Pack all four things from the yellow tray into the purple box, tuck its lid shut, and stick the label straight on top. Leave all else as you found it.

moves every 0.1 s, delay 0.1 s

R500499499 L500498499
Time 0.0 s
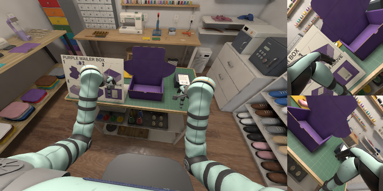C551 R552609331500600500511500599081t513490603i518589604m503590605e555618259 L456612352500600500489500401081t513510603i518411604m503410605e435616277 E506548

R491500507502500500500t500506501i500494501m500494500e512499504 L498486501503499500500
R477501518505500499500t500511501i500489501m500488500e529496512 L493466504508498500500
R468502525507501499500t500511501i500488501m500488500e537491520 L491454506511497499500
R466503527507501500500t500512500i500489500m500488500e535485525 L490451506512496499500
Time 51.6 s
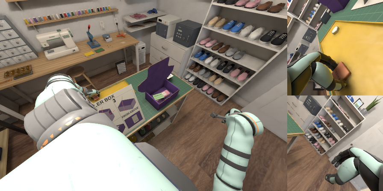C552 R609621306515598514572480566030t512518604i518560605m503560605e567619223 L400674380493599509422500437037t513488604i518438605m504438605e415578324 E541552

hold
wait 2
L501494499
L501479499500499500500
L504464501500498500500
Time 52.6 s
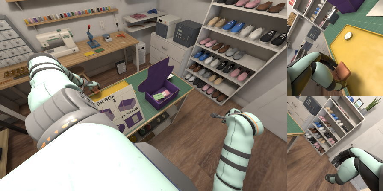C552 R609621306515598514572480566030t512518604i518560605m503560605e567619223 L407655387492599508429500430037t513488604i518438605m504438606e412557328 E541552

L540466516500490500500
L543466507500492499500
L545467497500494499500
L545468490500495500500
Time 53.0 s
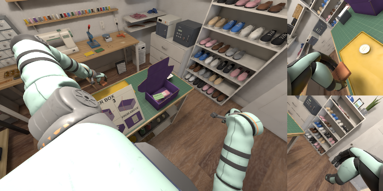C552 R609621306515598514572480566030t512518604i518560605m503560605e567619222 L424641393491599507441500420037t513488604i518438605m504438606e412542328 E541552

L544470486500496500500
L545471483500497499500
L546471482500498499500
L545472482500498500500
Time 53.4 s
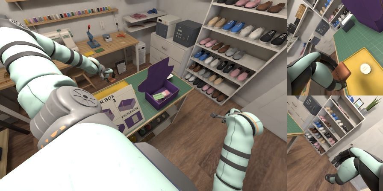C552 R609621306515598514572480566030t512518604i518560605m503560605e567619223 L444628388490599506446500416037t513488604i518438605m503438606e411531324 E541552

L545472483500497500500
L545471483499497499500
L545471483499497499500
L544472483500497500500
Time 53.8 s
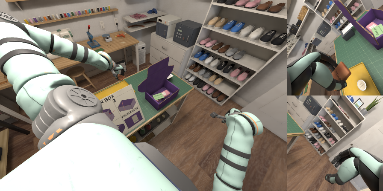C552 R609621306515598514572480566030t512518604i518560605m503560605e567619223 L464616381490599506450500414037t513488604i518438605m503438606e411527322 E541552

L544472483500497500500
L544471483500497500500
L545471483500497500500e511514516
L545471484500497500500
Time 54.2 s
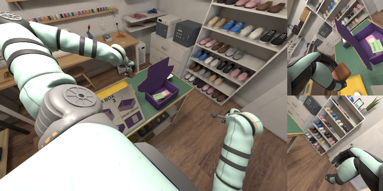C552 R609621306515598514572480566030t512518604i518560605m503560605e567619223 L484604375490599506454500411037t513488604i518438605m503438606e414529326 E541552

L544471484500497500500
L544471484500497500500
L545472483500497500500
L546473484500497500500
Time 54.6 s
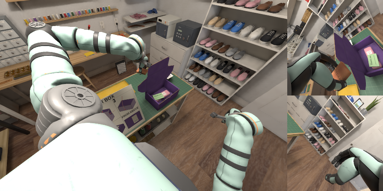C552 R609621306515598514572480566030t512518604i518560605m503560605e567619223 L504592368490599504458500409037t513488604i518438605m503438606e423537336 E541552

L549478487500497500500
L550487492501496500500
L547505501501495500500
L541521510500495500500
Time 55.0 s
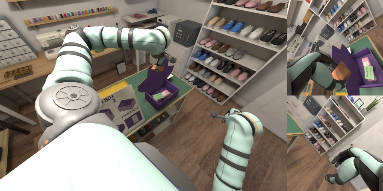C552 R609621306515598514572480566030t512518604i518560605m503560605e566619223 L525585364490599504464500407037t513488604i518438605m503438606e444542346 E541552

L531534517500496500500
L521542521501496500500
L516545523501496499500
L514546524501496499500
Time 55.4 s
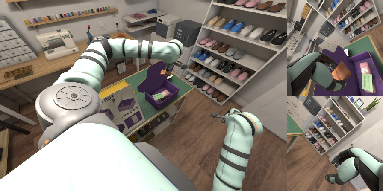C552 R608621306515598514572480566030t512518604i518560605m503560605e566619223 L538601372488599502470498405037t513488604i518438605m503438606e460553349 E541552

L513546524501497499500
L514546523501497499500
L514547523502497499500
L513547523502497499500
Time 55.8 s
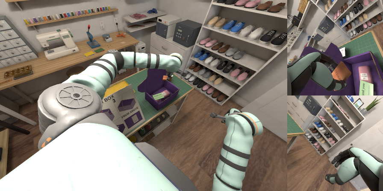C552 R609621306515598514572480566030t512518604i518560605m503560605e566619223 L545622383488599501476498403037t513488604i518438605m503438606e470565348 E541552

L511547520501497500500
L508548516501498500500
L503546510502499499500e523519487
L500544504
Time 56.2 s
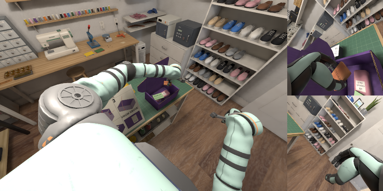C552 R608621306515598514572480566030t512518604i518560605m503560605e566619222 L550643391488599500480498402037t513488604i518438605m503438606e482576342 E541552

L498544501
L497542500
L497532500
L497520500
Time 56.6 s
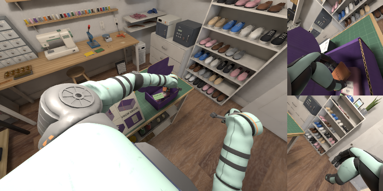C552 R608621306515598514572480566030t512518604i518560605m503560605e566619223 L551661392489599501480499402037t513488604i518438605m503438606e492584335 E541552

L497509499
hold
Lt502483497i499511498m501508497
hold
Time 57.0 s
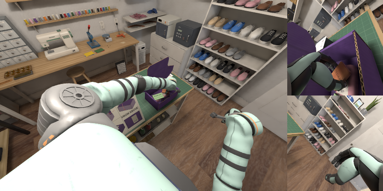C552 R608621306515598514572480566030t512518604i518560605m503560605e566619223 L550665392489599502480500402037t513488604i518438605m503438606e495587332 E541552

hold
hold
hold
L499498498
hold
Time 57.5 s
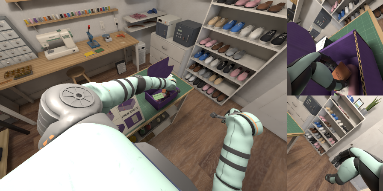C552 R608621306515598514572480566030t512518604i518560605m503560605e566619223 L550665392489599502480500402037t515488604i518439605m504439605e495587332 E541552

hold
hold
L499497498t500491499i499505499m500503499
Lt500499500i500501500m500501500
L499496498t500501500i500499500m500499500
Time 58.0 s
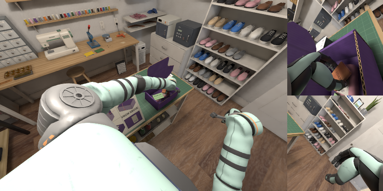C552 R608621306515598514572480566030t512518604i518560605m503560605e566619223 L550665392489599502480500402037t514488604i518439605m504439605e494587332 E541552

L499493498t500501500i500498500m500498500
L499476498t500502500i500498500m500497500
L499457499t500502500i500497500m500497500
L498447498t499508500i500490500m500490500e478476521
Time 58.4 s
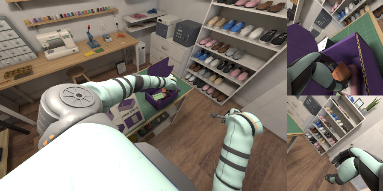C552 R608621306515598514572480566030t512518604i518560605m503560605e566619223 L550661392489599502480500402041t514490605i517436605m504437605e490585335 E541552

L496444496t499512500i500485500m500485500e480473520
L492444493t499516500i500482500m499482500
L488445489500499501500i500486500m499486500
L486446487t499505500
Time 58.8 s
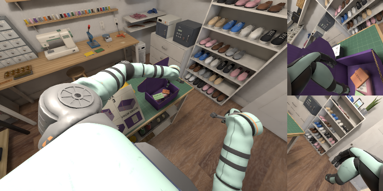C552 R608621306515598514572480566030t512518604i518560605m503560605e566619222 L548638390489599503480501402067t513502605i518422606m504423605e479574344 E541552

L484447485
L483447484e478473508
L482447484499499502500e482469507
L482448485
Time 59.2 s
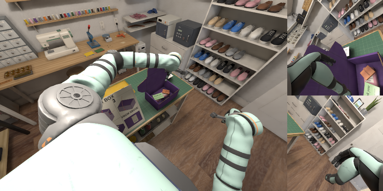C552 R609621306515598514572480566030t512518604i518560605m503560605e566619223 L541615384489599503480501402079t513507604i518416606m503415605e468564348 E541552

L483448485
L481448485
L478450485499499502500
L469459489
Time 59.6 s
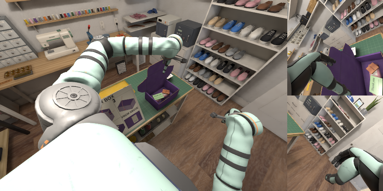C552 R609621306515598514572480566030t512518604i518560605m503560605e566619223 L533593378488599503481501402079t513507604i518416606m503415605e459550349 E541552

L460471494500499502500
L454493501
L453513508499498501500
L456525513
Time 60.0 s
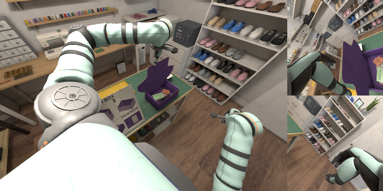C552 R609621306515598514572480566030t512518604i518560605m503560605e566619223 L517582376486599503482501402079t513507604i518416606m503415605e444542347 E541552

L459531514500499501500
L461533514
L462533513500499501500
L462534513
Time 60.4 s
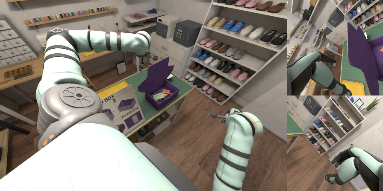C552 R609621306515598514572480566030t512518604i518560605m503560605e567619223 L499596383486599502484500401079t513507604i518416606m503415605e429543340 E541552

L462534513
L461533514
L461533514501499501500
L462534513
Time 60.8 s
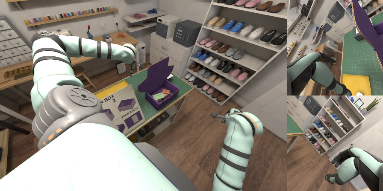C552 R609621306515598514572480566030t512518604i518560605m503560605e567619223 L481612389485599502484500401079t513507604i518416606m503415605e421543335 E541552

L463534513
L464536511500499501500
L466539507
L471542501501499501500
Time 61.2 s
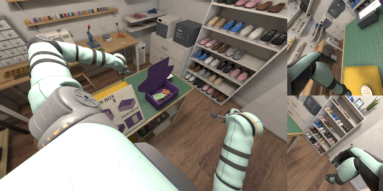C552 R609621306515598514572480566030t512518604i518560605m503560605e567619223 L465628396483599502486499401079t513507604i518416606m503415605e417546333 E541552

L477545495501498501500
L487548486501498501500
L496544481501498502500
L501526486
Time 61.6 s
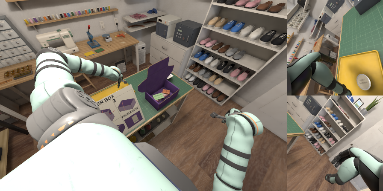C552 R609621306515598514572480566030t512518604i518560605m503560605e567619223 L454649394482598502488499401079t513507604i518416606m503415605e417557332 E541552

L502507494e503506501
Le502499502
hold
hold
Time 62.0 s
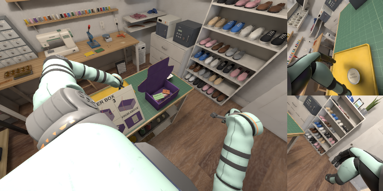C552 R609621306515598514572480566030t512518604i518560605m503560605e567619223 L454656391480598502489500401079t513507604i518416606m503415605e418562332 E541552

hold
hold
hold
L501498499
hold
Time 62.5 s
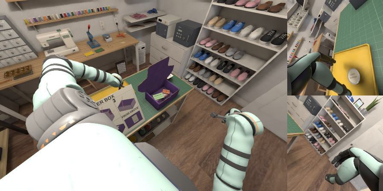C552 R609621306515598514572480566030t512518604i518560605m503560605e567619223 L455656391480598502489500401079t513507604i518416606m503415605e418561332 E541552

hold
hold
L500515499t500494500i500502500m500505500
L501531500i500502500
L501532499500500499500i500501499
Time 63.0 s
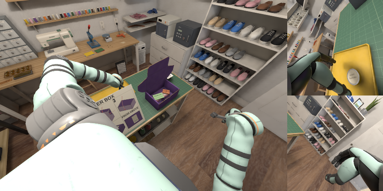C552 R609621306515598514572480566030t512518604i518560605m503560605e567619223 L455659391480598502489500401077t513506605i517416606m503415605e419564333 E541552

L501526498t500496500i500498499m500505500
L501519498t500495500i500497498m500505500
L500512498t500495500i500496498m500505500
L500505498t500495500i500492498m500505500
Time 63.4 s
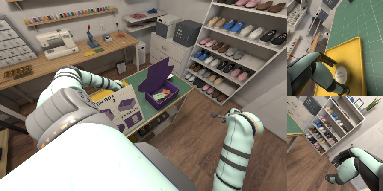C552 R609621306515598514572480566030t512518604i518560605m503560605e567619223 L455671391481598502489500401065t513499605i517421607m503422605e423574332 E541552

Lt500495500m500505500
Lt500495500m500505500
Lt500496500m500505500
Lt500496500m500505500
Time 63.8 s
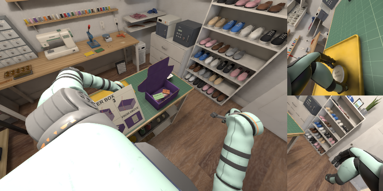C552 R609621306515598514572480566030t512518604i518560605m503560605e567619223 L455673391481598502489500401060t513493605i517414605m503428605e423576332 E541552

Lt500496500m500505500
Lt500496500m500505500
Lt500496500m500505500
Lt500498500i500502501m500501500
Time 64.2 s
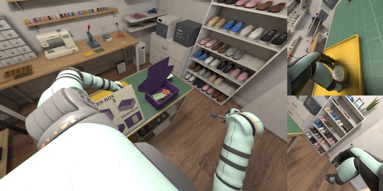C552 R609621306515598514572480566030t512518604i518560605m503560605e567619223 L455673391481598502489500401054t513490605i517413605m503433605e423576332 E541552

Lt500491499i500506502m500503499
Lt501485498i500510503m500505499
Lt501484497i500509502m500506498
Lt500486498i500508501m500509498
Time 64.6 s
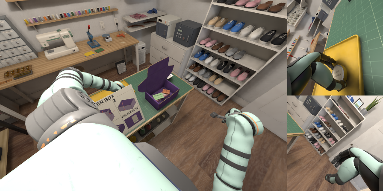C552 R609621306515598514572480566030t512518604i518560605m503560605e567619223 L455673391481598502489500401049t513487604i517418606m503432606e423576332 E541552

L500499499t499488498i500504500m501511498
hold
Li500499499m501513497
Lt499488498
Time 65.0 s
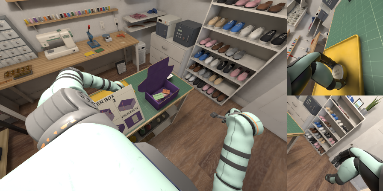C552 R609621306515598514572480566030t512518604i518560605m503560605e567619223 L455673391481598502489500401042t514485604i517428608m503431606e423576332 E541552

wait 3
L500495498
L501482498501501501500
L501467500501500501500
L500455503500498500500e492466505
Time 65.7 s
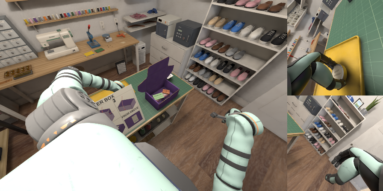C552 R609621306515598514572480566030t512518604i518560605m503560605e567619223 L455670391480598503488500401042t514485604i517429608m503432605e422574332 E541552

L500448506500496500500
L501446508500493500500
L504448507499492500500t498487498m501511498
L512448502499493500500
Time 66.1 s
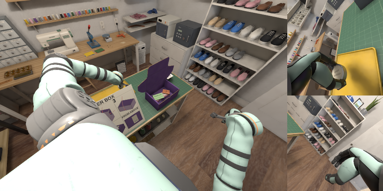C552 R609621306515598514572480566030t512518604i518560605m503560605e567619223 L455650394480598502494501400042t514485604i517429608m503432605e419559333 E541552

L519450496500493500500
L525453490500494500500
L530456485500496500500
L532460482499496500500
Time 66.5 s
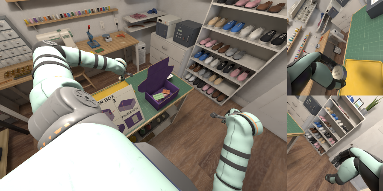C552 R609621306515598514572480566030t512518604i518560605m503560605e567619222 L463629393481598500505501400042t513485604i517429608m503431606e418548333 E541552

L534461481499496500500
L535462480500497501500
L535463480500497501500
L535464480500497500500
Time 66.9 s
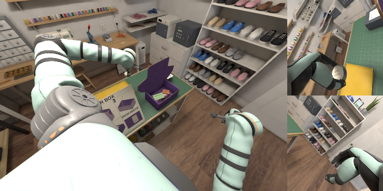C552 R609621306515598514572480566030t512518604i518560605m503560605e567619223 L477612385480598499510501400042t512485604i517429608m503431606e422545336 E541552

L536463479499497500500
L536463479499497500500e528493514
L536463479500497500500e530491514
L538466479500497500500
